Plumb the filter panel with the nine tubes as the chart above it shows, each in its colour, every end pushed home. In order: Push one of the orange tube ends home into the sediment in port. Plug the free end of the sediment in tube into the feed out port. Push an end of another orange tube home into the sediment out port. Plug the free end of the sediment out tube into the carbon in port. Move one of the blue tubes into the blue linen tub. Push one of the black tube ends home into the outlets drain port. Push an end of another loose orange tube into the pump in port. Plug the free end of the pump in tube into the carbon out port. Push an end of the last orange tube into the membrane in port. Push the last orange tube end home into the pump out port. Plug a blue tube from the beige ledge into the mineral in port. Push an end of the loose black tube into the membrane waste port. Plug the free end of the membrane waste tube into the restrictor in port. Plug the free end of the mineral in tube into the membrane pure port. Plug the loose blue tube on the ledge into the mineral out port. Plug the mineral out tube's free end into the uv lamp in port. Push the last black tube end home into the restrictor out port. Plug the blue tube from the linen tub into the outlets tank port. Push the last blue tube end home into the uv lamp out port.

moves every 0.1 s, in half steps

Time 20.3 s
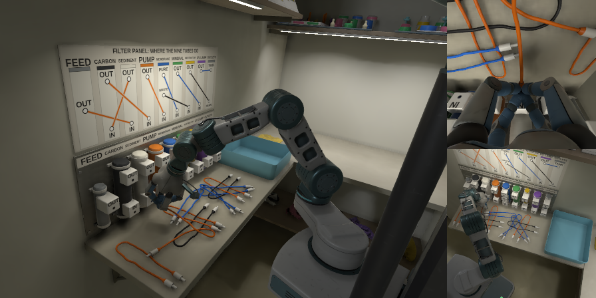C524 R457636436464591521409471471004t500485654i514500654m500508652r492500652e544545427

R499500502499500502500
hold
hold
hold
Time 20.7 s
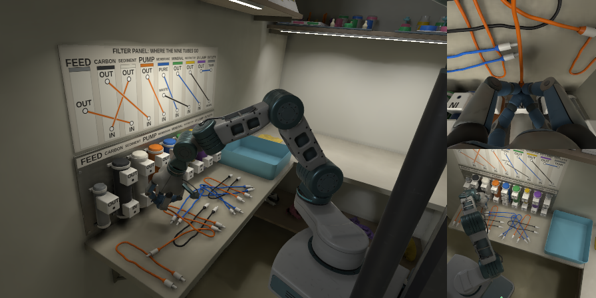C524 R457636436464591521409470471004t500485654i514500654m500508652r492500652e544545427

R497500500
R493498502500498497500
R489498504
R488500506500498497500
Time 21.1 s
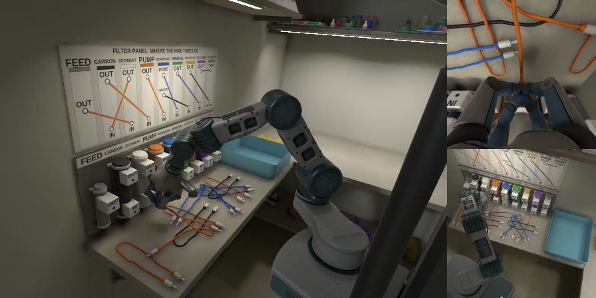C524 R455636437465591520409472470004t500485654i514500654m500508652r492500652e543546427

R488500506498498499500
R489498507
R492500507
R494500505
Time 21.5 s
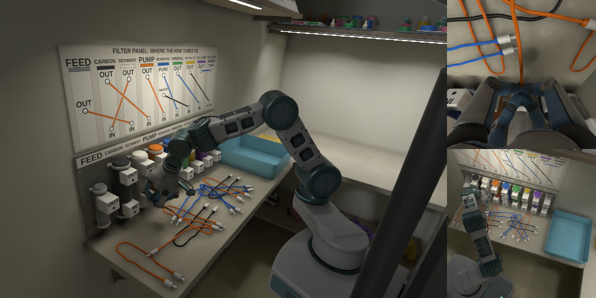C524 R453636438465592519409472470004t500485654i514500654m500508652r493500652e541546428

hold
R495500504
hold
hold
